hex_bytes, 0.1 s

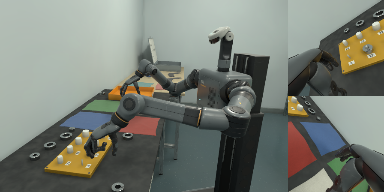R -83 397 1395, 0 100 0, -98 0 -22, 96, tips 17 -13 122, 29 106 124, 6 107 125, -18 107 121. L -144 423 697, -1 100 -1, 99 1 12, 61, tips 16 -8 124, 27 -86 125, 6 -86 125, -13 -40 67. Base. Camera 523, 0 28 96, 100 -2 0

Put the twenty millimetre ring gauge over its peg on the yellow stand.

80080080080080080000080080080080080080080080080080080080072B8687F08017FE7C25448008008008027EA800800800800800800800800800800
